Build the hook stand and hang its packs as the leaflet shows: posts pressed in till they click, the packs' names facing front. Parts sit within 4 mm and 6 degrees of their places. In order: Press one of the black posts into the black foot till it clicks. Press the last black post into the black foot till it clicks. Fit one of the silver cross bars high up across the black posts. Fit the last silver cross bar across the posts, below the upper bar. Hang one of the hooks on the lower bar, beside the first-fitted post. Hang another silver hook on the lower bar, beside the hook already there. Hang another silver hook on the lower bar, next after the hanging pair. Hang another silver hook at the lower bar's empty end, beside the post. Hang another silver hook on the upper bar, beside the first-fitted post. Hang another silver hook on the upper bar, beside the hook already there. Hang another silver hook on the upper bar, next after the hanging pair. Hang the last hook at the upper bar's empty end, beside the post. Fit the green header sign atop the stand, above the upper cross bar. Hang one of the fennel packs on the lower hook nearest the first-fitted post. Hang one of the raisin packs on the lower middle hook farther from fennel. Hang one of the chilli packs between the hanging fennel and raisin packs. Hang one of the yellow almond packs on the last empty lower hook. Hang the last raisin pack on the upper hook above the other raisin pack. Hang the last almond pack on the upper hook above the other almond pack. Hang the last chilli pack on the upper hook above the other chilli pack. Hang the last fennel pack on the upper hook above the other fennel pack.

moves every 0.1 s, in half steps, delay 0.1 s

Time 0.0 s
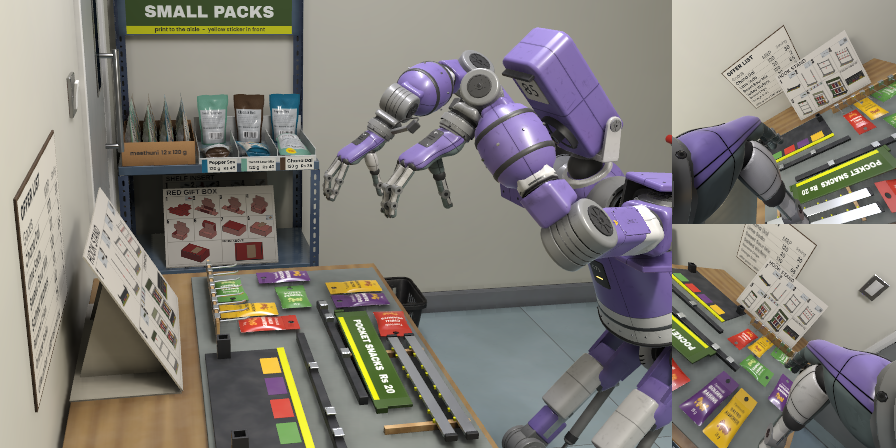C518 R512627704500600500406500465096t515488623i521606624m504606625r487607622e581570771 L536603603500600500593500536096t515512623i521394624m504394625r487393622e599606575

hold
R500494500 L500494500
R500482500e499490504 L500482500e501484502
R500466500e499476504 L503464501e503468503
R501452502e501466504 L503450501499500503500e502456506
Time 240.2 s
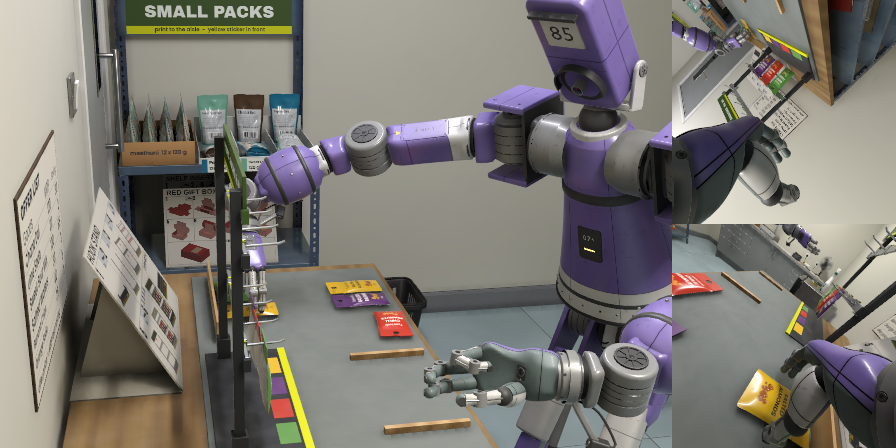C518 R458674663498600498519499402077t515500624i524592625m507593626r490540566e518600698 L535622474419489443558489419040t515481625i524426625m507426625r490460566e639609533

hold
hold
hold
hold
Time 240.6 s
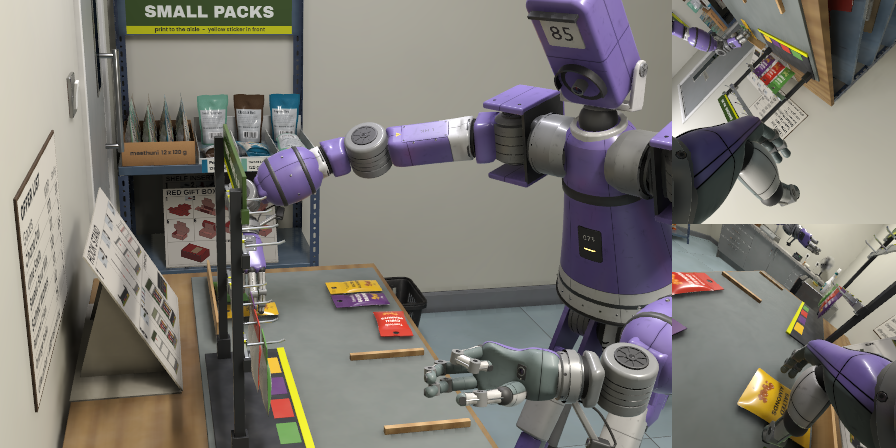C518 R458674663498600498520499402077t515500624i524592625m507593626r490540566e518601697 L535622474419489443558489419040t515481625i524426625m507426625r490460566e639609533

hold
hold
hold
hold
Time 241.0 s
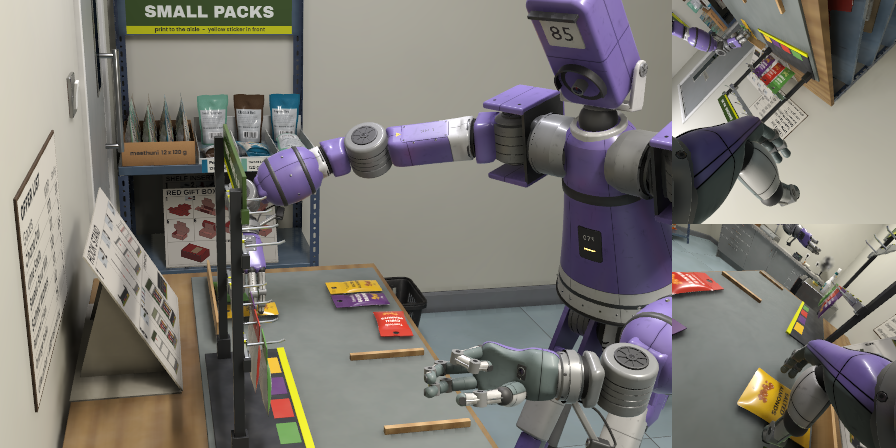C518 R458674663498600498520499402077t515500624i524592625m507593626r490540566e518601697 L535622474419489443558489419040t515481625i524426625m507426625r490460566e639609533

hold
hold
hold
R500506500t500505501i500497500m500497500
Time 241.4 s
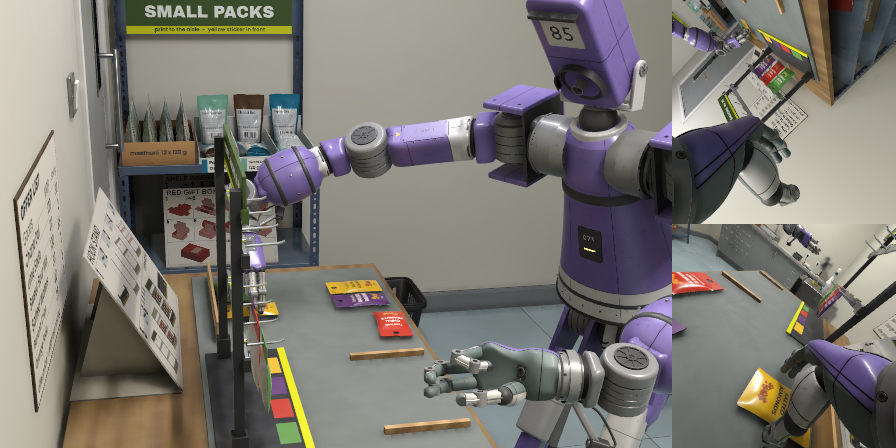C518 R458674663498600498520499402077t515500624i524592625m507593626r490540566e518601697 L535622474419489443558489419040t515481625i524426625m507426625r490460566e639609533

R500514500i499498500m500499500
R500518500t500510501i499496501m500496500r500500499
R500518500t500499500i500499500m500499500r500500501
R499518498t500505500i500496500m500496500r500500499
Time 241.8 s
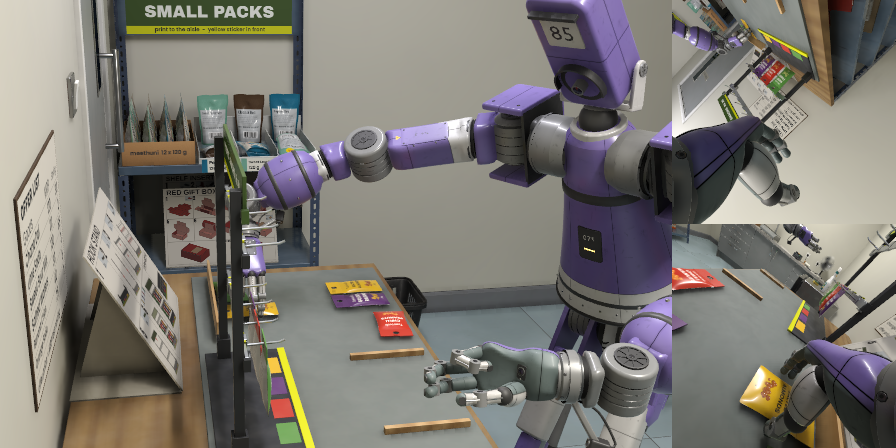C518 R458677663498600498520499402067t515507625i523589626m507590626r490540565e518602695 L535622474419489443558489419040t515481625i524426625m507426625r490460566e639609533

R500516500t500497499i500501499m500499499r500500501
R500510500t500503500i500499500m500497500r500500499
Rt499498500i500501500m500501500r500500501
hold
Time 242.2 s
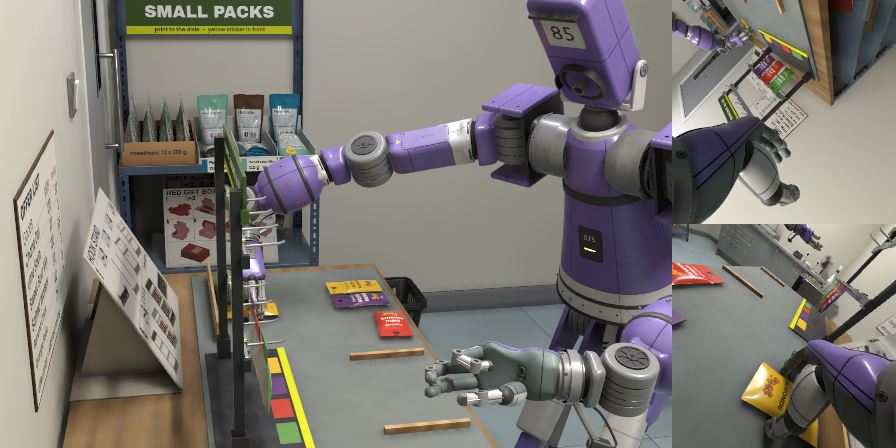C518 R458679663498600499519499402067t516506625i524588625m506587625r490540565e518605693 L535622474419489443558489419040t515481625i524426625m507426625r490460566e639608533

Rt499498500
hold
L498500501
hold
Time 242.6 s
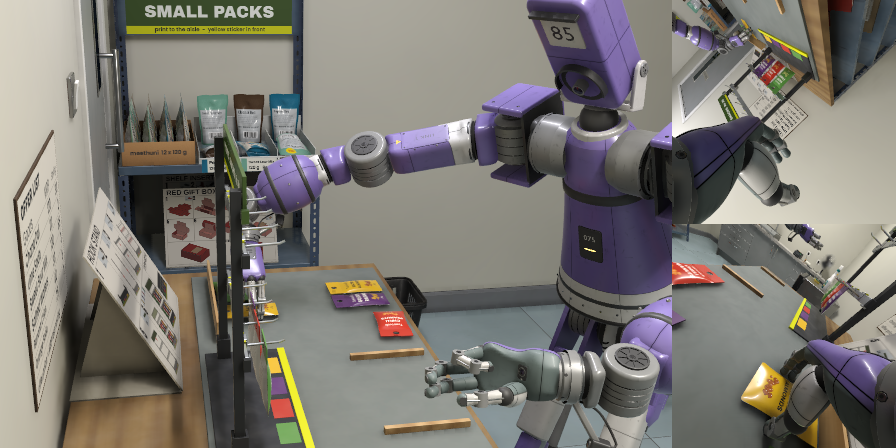C518 R458679662498600499519499402068t516505625i524588625m507589625r490540566e517605692 L535622474419489443558489419040t515481625i524426625m507426625r490460566e639609533

Rt499500500i500499500m500498500
Rt499504500i500495500m500495500
hold
Ri500495500m500495500
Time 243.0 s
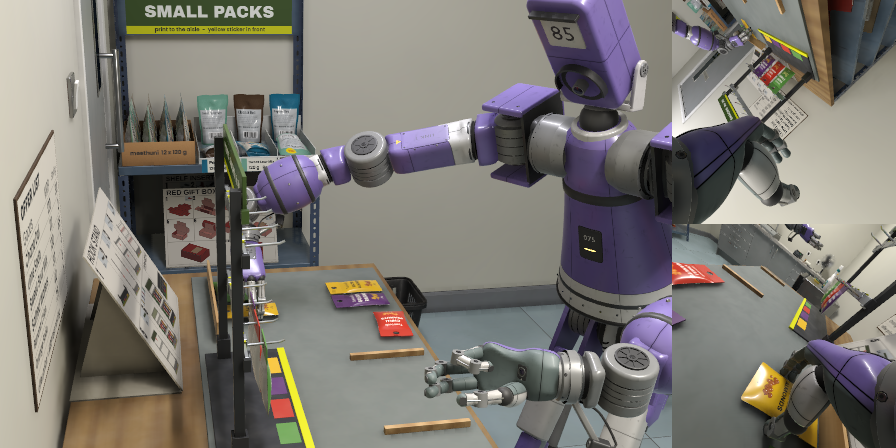C518 R458679663498600499519499402065t516506625i524586625m506586625r490540566e517605692 L535622474419489443558489419040t515481625i524426625m507426625r490460566e639609533

Rt499499500i500501500m500495500
Rt499503500i500499500m500499500r500500499
Rt499507500i500497500m500498500r500500497
hold
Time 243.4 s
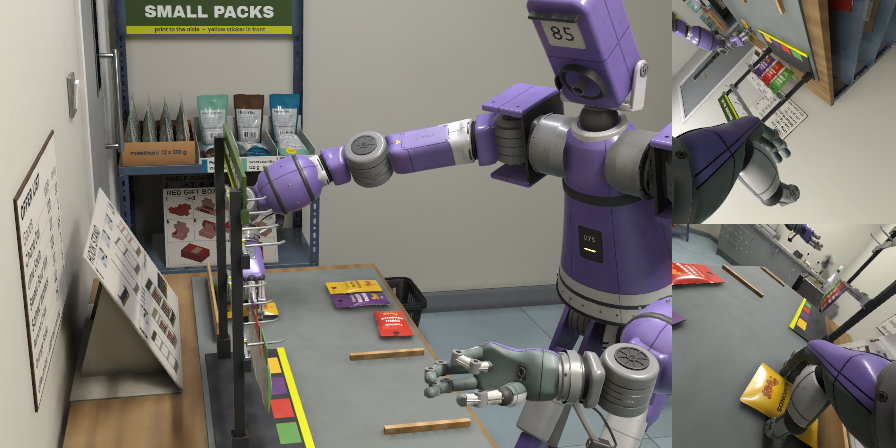C518 R458679662498600499519499402064t516506624i524585625m507584625r490540566e517605692 L535622474419489443558489419040t515481625i524426625m507426625r490460566e639609533

Rr500500497
Rt499508500i500497500m500497499r500500497
hold
Rr500500497
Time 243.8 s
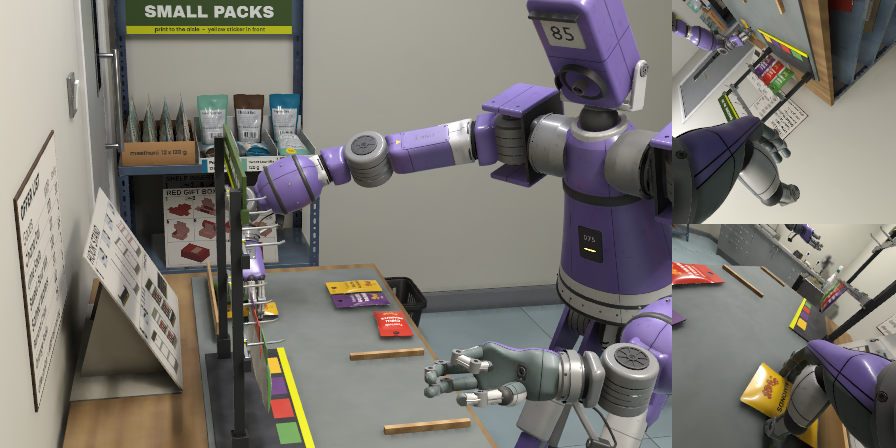C518 R458679663498600499519499402063t516506624i524584625m507584625r490540562e517605692 L535622474419489443558489419040t515481625i524426625m507426625r490460566e639609533

hold
hold
R502494499t500507500r500501499
R502480499t500505500m500498500
R503458497496500501500t500502500i500499500m500499500r500501501
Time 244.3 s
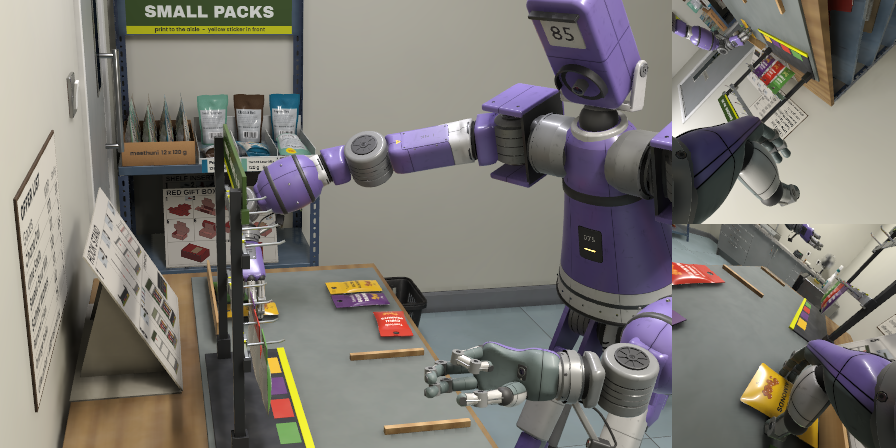C518 R458679663498600499520499402063t515507624i524584625m507584625r490541559e517604693 L535622474419489443558489419040t515481625i524426625m507426625r490460566e639609533

R506446492497500503500r500500502
R516454469490502508500r500500503
R525472444485502512500r500499503
R533488431482502515500
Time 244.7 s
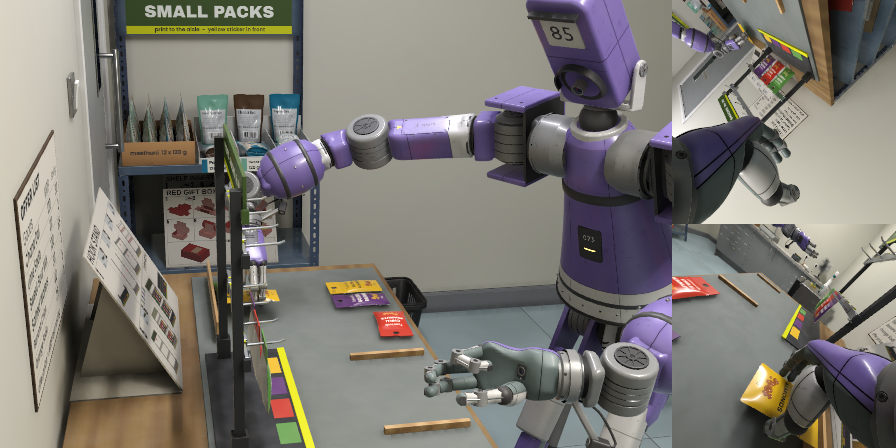C518 R459669659495600496519497402063t515506624i524584625m507585625r490541561e519596703 L535622474419489443558489419040t515481625i524426625m507426625r490460566e639609533

R536496421479502518500
R541502419478504521500
R544502414478504523500
R546500409477502525500
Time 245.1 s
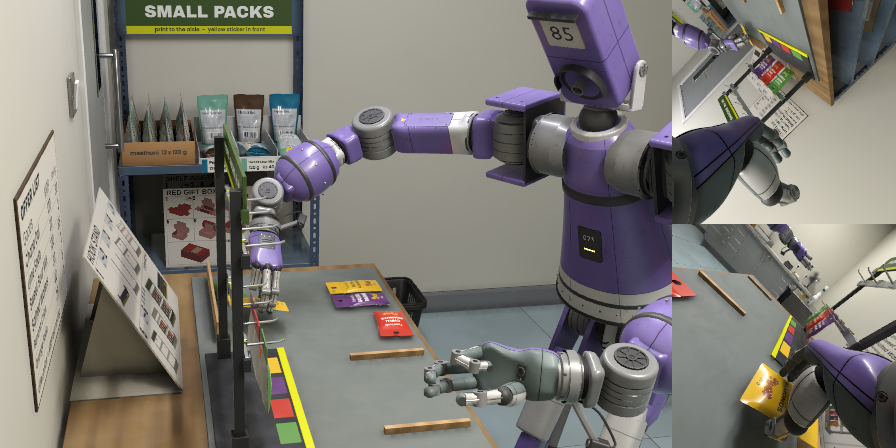C518 R466668643482597483518486403063t515506624i524584625m507585625r490540563e522594712 L535622474419489443558489419040t515481625i524426625m507426625r490460566e639609533

R549500406477502525500
R549500406478504527500
R550496410482504528500
R552492413485504529500
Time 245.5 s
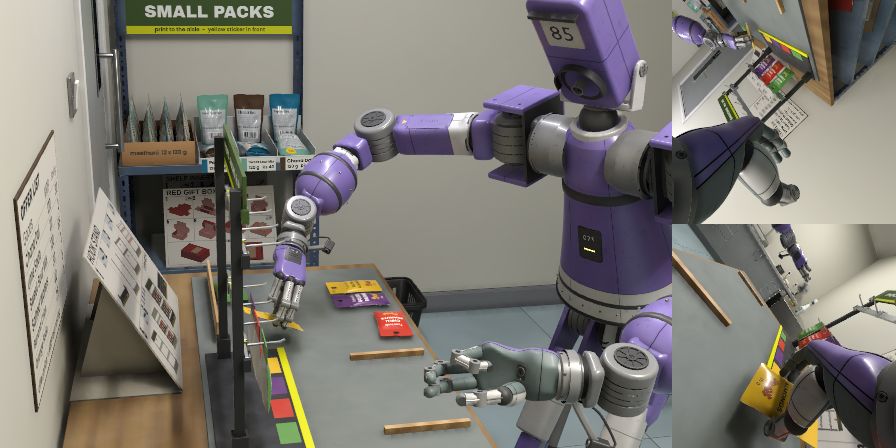C518 R475667623464588469520475405063t515506624i524584625m507585625r490540563e523596713 L535622474419489443558489419040t515481625i524426625m507426625r490460566e639609533

R551482418488504532500
R554470425496504536500e482480462
R560454432504506541500e479462452
R549442465517510543500e482446455
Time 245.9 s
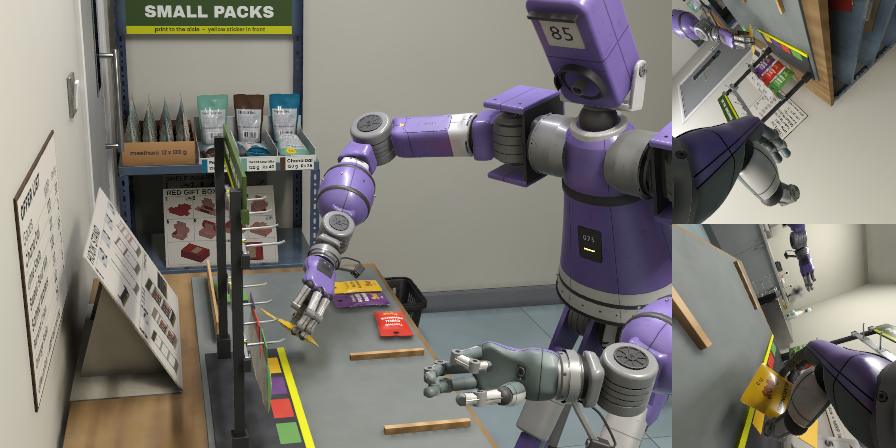C518 R485663605444575464523473407063t515506624i524584625m507585625r490540563e520596708 L535622474419489443558489419040t515481625i524426625m507426625r490460566e639609533

R535432496527512541500e489438468
R501448510527510535500e495460485
R470474506517508530500e497492491
R459496498507504521500e497512491
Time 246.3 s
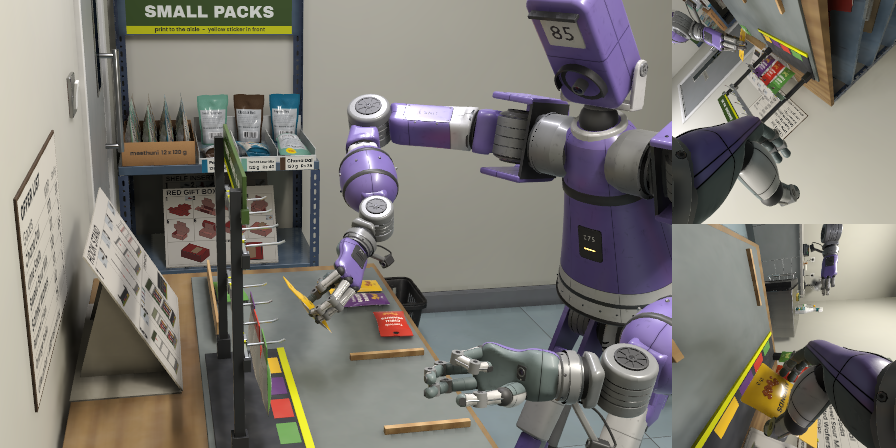C518 R491650602423560479522494403063t515506624i524584625m507585625r490540563e518586702 L535622474419489443558489419040t515481625i524426625m507426625r490460566e639608533

R464502494502502512500
R480502497
R493498498499500503500
hold
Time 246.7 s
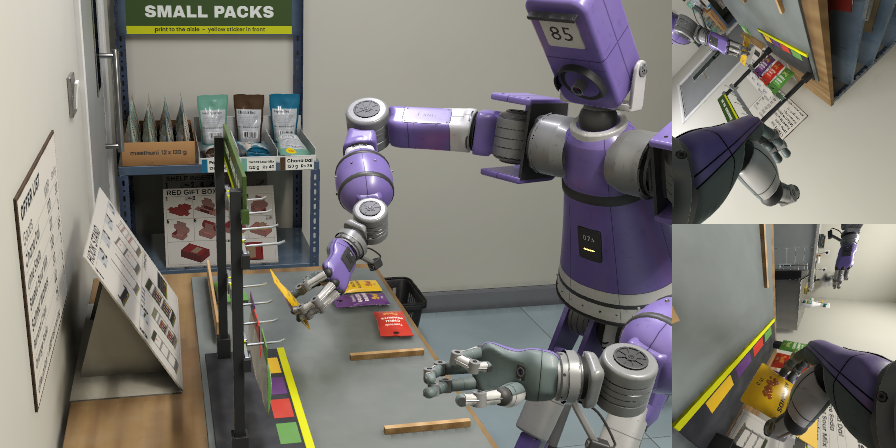C518 R484650602417553483520500402063t515506624i524584625m507585625r490540563e517588700 L535622474419489443558489419040t515481625i524426625m507426625r490460566e639609533

hold
hold
R489502498
R477506495499500503500
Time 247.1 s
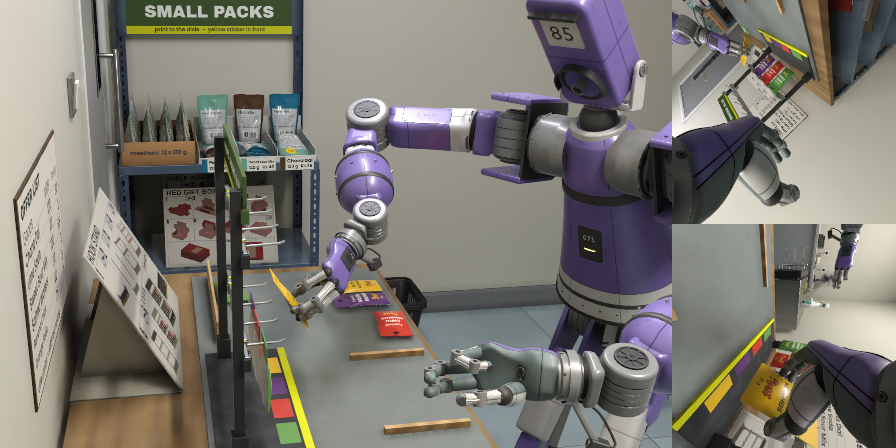C518 R483650602416552483520499402063t515506624i524584625m507585625r490540563e517588700 L535622474419489443558489419040t515481625i524426625m507426625r490460566e639609533

R470510494496500512500
R469514492494500519500
R465516491494500525500
R461518491494500532500
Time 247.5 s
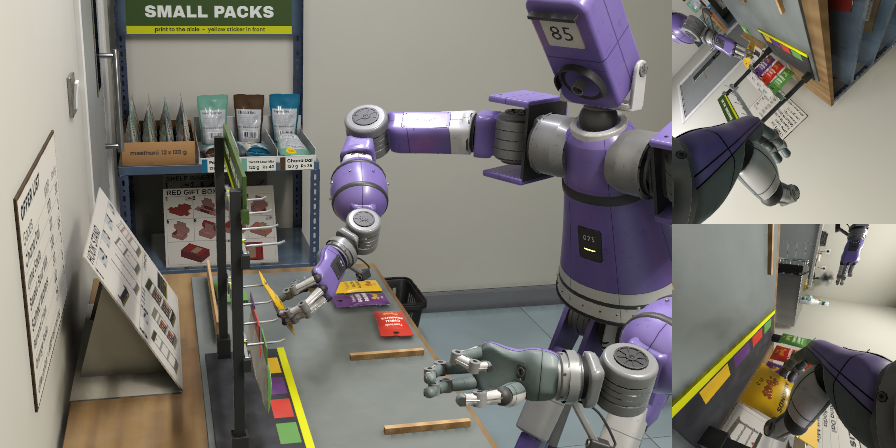C518 R477652600412544481520499402063t515506624i524584625m507585625r490540563e517591698 L535622474419489443558489419040t515481625i524426625m507426625r490460566e639609533

R459518493492500532500
R466514493493500528500
R475510494495500521500
R485506495497500514500
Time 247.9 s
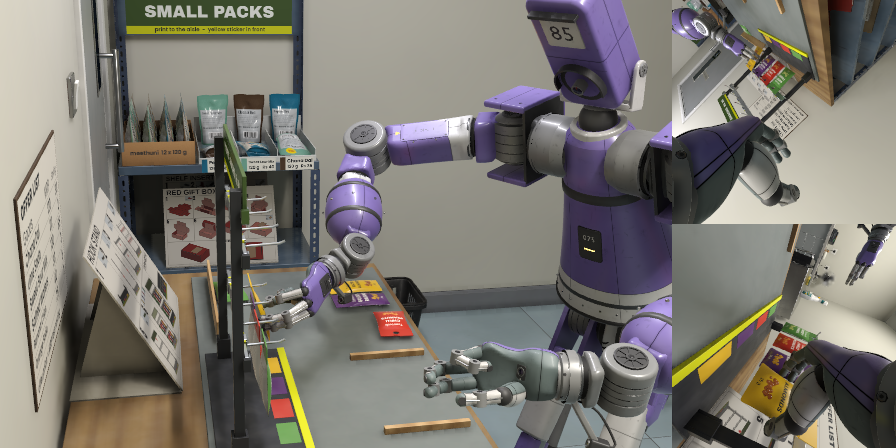C518 R469654599405523480520499402063t515506624i524584625m507585625r490540563e517599695 L535622474419489443558489419040t515481625i524426625m507426625r490460566e639609533

R493504498
hold
hold
R500500500
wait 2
Rt500501500i500499500m500499500
Rt500501500i500499500m500499500
Rt500499500i500501500m500501500
Rt500498500i500502500m500502500
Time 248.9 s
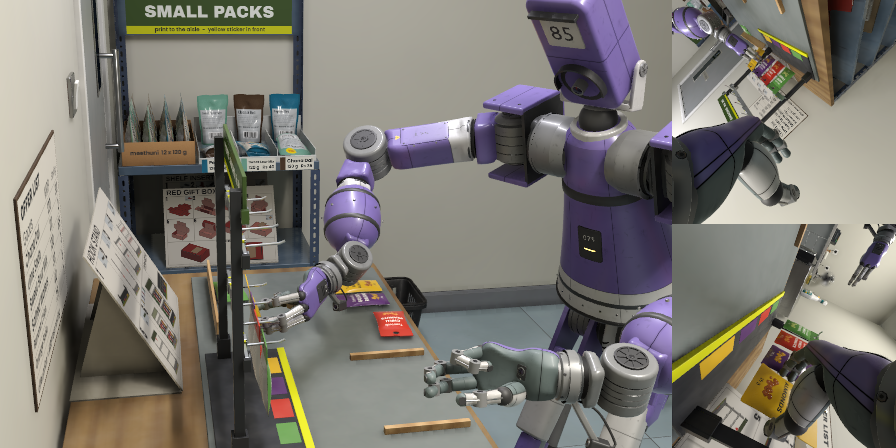C518 R467655598404519480520499402064t515506624i524584625m507585625r490540563e517602693 L535622474419489443558489419040t515481625i524426625m507426625r490460566e639609533

Rt500497500i500503500m500503500
Rt500496500i500505500m500505500
Rt500496500i500506500m500506500r500500502
Rt500498500i500505500m500505500
